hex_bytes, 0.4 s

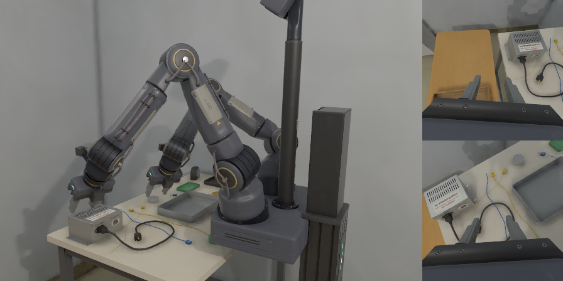R -190 449 1271, -37 81 46, 83 7 55, 55. L -364 399 1007, -45 78 43, 70 1 72, 50. Base. Camera 612, 0 20 98, 100 -1 0

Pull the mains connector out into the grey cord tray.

5415419C06166CA9F37F78437B19EF82672A7978B6800800800
